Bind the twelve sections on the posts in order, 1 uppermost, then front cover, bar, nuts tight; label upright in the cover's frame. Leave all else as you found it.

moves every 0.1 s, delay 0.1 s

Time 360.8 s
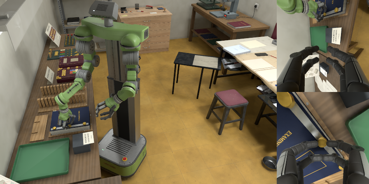C536 R366793543495600502462500408018t518482629i518516628m482506623r482494623e391729616 L437735507427567487566575512020t518518647i518482646m482482646r482518647e485734581

R501500503500510500500t501519490i500474485r500514493
R502500504500521500500t501519489i500473483m500485492
R502502505500531500500r500515489
R502502506500536500500
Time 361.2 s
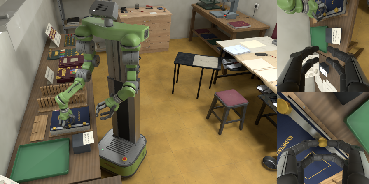C536 R367792544496600503445500417018t520483631i518517630m482505625r482494626e391728616 L438735508427567487566575512020t518518647i518482646m482482646r482518647e485734581

R502502507500535500500
R501502507501529500500
R499502507501518500500
R498502507
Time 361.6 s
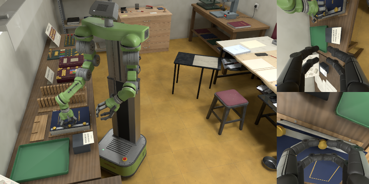C536 R369792544498600504414500449013t520486630i518515630m482506625r482494626e391725616 L438735507427567487565575512020t518518647i518482646m482482646r482518647e485734581

Rt498518488i500472480m500483489r500518488
hold
Rt499514492i500479487m500486492r500514492
Rt500504497i500493496m500495497r500505497
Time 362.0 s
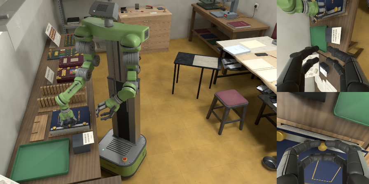C536 R369792543498600504413500451008t519488630i518512629m482505626r482494626e391725616 L438735507427567487565575512020t518518647i518482646m482482646r482518647e485734581

Rt501498500i500501500m500500499r500500499
Rt501497500i500502500m500501499r500499499
Rt500497500i500503500m500502499r500498499
Rt500498499i500501499m500502499r500498499
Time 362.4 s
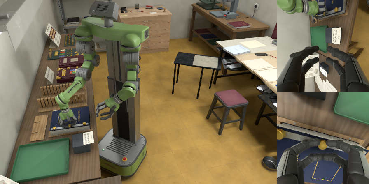C536 R368792544498600504413500451016t521485631i518517631m482507626r482493626e391725616 L437735507427567487566575512020t518518647i518482646m482482646r482518647e485734582

Rt500495500i500503499m500508501r500492501
Rt499489501i500509499m500514503r500486503
Rt498487501i500509500m500514504r500486504
Rt499494500m500510503r500490503
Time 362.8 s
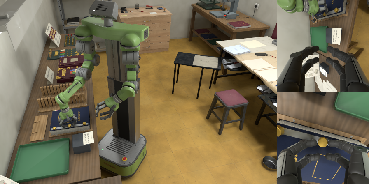C536 R368793546498600505413500451030t520476631i518522630m482516627r482483628e391725617 L437735508427567487566574512020t518518647i518482646m482482646r482518647e485734581

Rt499501500i500501501m500506502
Rr500497501
Rm500502501
hold
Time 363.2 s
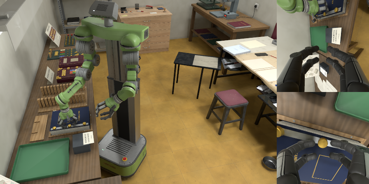C536 R368793545498600505413500451035t519475631i518525630m482524630r482476630e391725616 L437735508427567487566575512020t518518647i518482646m482482646r482518647e485734581

R500499501
R500496501500498500500
R500493501500495500500
R499490500500493500500
R499489500500492500500
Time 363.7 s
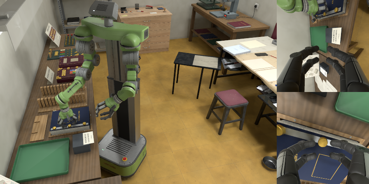C536 R368791545498600505415500447034t518475631i518525631m482525630r482475630e391725616 L437735507427567487566575512020t518518647i518482646m482482646r482518647e485734581

R499492500500494500500
hold
hold
Re500517501
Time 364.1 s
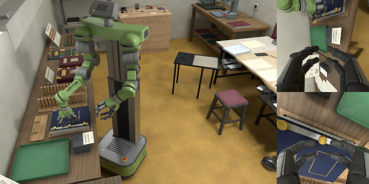C536 R367788545497600504419500441034t518475631i518525631m482525630r482475630e391724616 L437735508427567487566575512020t518518647i518482646m482482646r482518647e485734581

Re501517501
Re501512501
hold
hold
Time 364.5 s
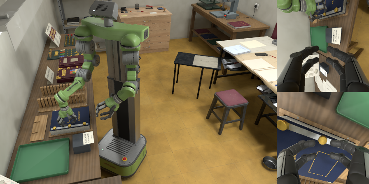C536 R367789545497600504419500441034t518475631i518525631m482525630r482475630e391728616 L437735508427567487566575512020t518518647i518482646m482482646r482518647e485734581

R500504501
R500508502
R500510502
R500508502
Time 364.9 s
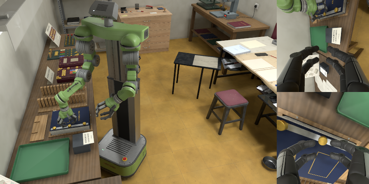C536 R367790545497600505419501441034t518475631i518525631m482525630r482475630e391728616 L437735508427567487566575512020t518518647i518482646m482482646r482518647e485734581

R500505501
hold
hold
hold
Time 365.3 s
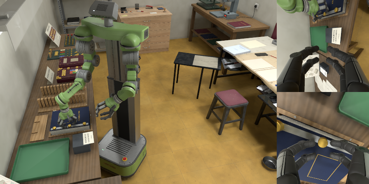C536 R367793545497600505419501441034t518475631i518525631m482525630r482475630e391729616 L437735508427567487566575512020t518518647i518482646m482482646r482518647e485734581

Rt500506499i500494500m500495500r500505500
Rt500511499i500489500m500489500r500511500
Rt500511500i500488500m500488500r500512500
Rt500508500i500493500m500490500r500510500
Rt500495499i500501499m500495500r500505500
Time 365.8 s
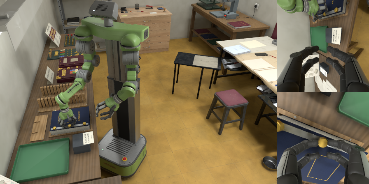C536 R367793545497600504419500441020t518483632i518519632m482515631r482485631e391729617 L437735508427567487566575512020t518518647i518482646m482482646r482518647e485734581

Rt500500497i500492495m500496497r500504497
Rt500507494i500480489m500487491r500513491
Rt500516491i500472482m500479484r500521484
R502499502500507500500t500517490i500472481m500480485r500520485
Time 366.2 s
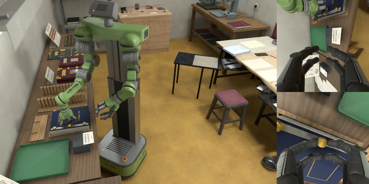C536 R367793545497600504419501441019t518482630i518516630m482506626r482494626e391729616 L437735507427567487566574512020t518518647i518482646m482482646r482518647e485734581

R504500504500520500500t500520489i500470480m500480486r500520486
R506500504500530500500m500480487
R506501504500534500500i500469479
R504502504500527500500t500517489i500470479m500481487r500519487
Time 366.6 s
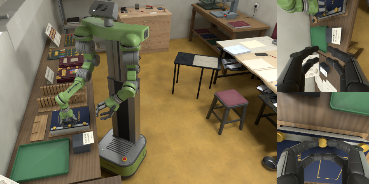C536 R369792546499600505405500468017t519484630i518517631m482505627r482494627e391728617 L437735508427567487566575512020t518518647i518482646m482482646r482518647e485734581

R502502504501514500500t500516490i500471480m500483488r500517488
Rt500514491i500473482m500485489r500516490e501508501
Rt499513492i500474484m500486491r500514491
R500503505500501500500t499512493i500476485m500487492r500513492
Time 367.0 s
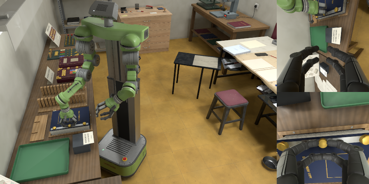C536 R369792545500600505401500485018t519483630i518517632m482505627r482494627e391727617 L437735507427567487566575512020t518518647i518482646m482482646r482518647e485734581

Rm500488492r500512493
Rt500512493i500477486m500489492r500511493
R500501505501498500500t500506497i500488494m500494497r500506497
R500499505501496500500t501500500i500499500m500499500r500501500
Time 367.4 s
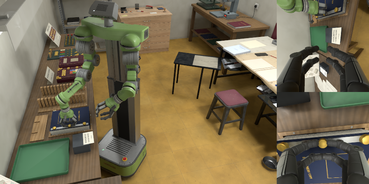C536 R369792545500600504401500486018t518483631i518517632m482505628r482494627e391727617 L437735507427567487566575512020t518518647i518482646m482482646r482518647e485734581

R499496505501493500500t500499500i500501500m500501500r500499500
R499492504500490500500t500498500i500502500m500501500r500499500
R498490502500487500500t500497500i500502500m500502499r500498499
R498489500500485500500t500496500i500504500m500505500r500494500
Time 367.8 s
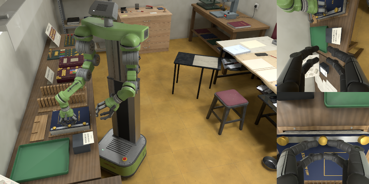C536 R369790546499600505403500475020t518482631i518518632m482507628r482493628e392727617 L437735508427567487566575512020t518518647i518482646m482482646r482518647e485734581

R497489499500483500500t500492500i500508499m500514502r500486502
R497488498500480501500m500516502r500485503
R497488499500479501500t500497500i500504499r500488502
R498488499500480500500i500501499m500507501
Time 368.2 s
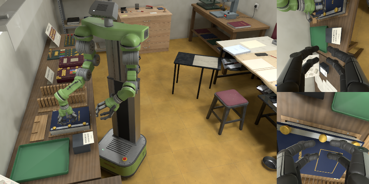C536 R368785545497600504415500447035t518474631i518526631m482522630r482478630e391726617 L437735507427567487566574512020t518518647i518482646m482482646r482518647e485734581

R498490500500484500500
R499492500500488500500
R499495501500492500500
hold
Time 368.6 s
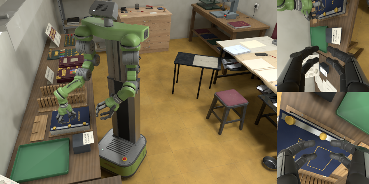C536 R367782545496600504426500433034t518475631i518525630m482525631r482475630e391726617 L437735508427567487566575512020t518518647i518482646m482482646r482518647e485734581

hold
hold
Rt500498502i500502502m500502502r500498502e499508497
Rt500488510i500512510m500512510r500488510
Rt500476516i500529517m500530517r500470517e499509497
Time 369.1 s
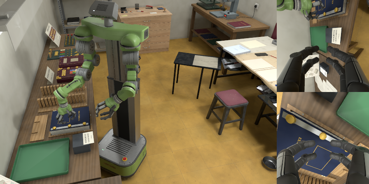C536 R367781545496600504427500432037t518473632i518527632m482526632r482474632e391727616 L437735508427567487566575512020t518518647i518482646m482482646r482518647e485734581

Rt500461513i500537514m500537514r500463514
Rt500464505i500531506m500532506r500468506
Rt500477500i500521500m500521500r500478500
Rr500489499
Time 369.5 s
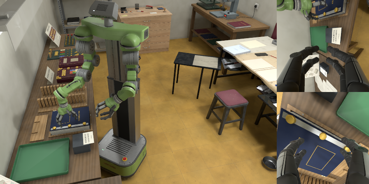C536 R367781545496600504427500432112t518435648i518563648m482563648r482437648e391728616 L437735508427567487566575512020t518518647i518482646m482482646r482518647e485734581

Ri500505499m500505499
hold
R502497498498498500500t500509500i500495500m500495500r500506500 L499507502500500501500
R506494492495494501500t500513500i500489500m500489500r500511500 L497519503499499503500
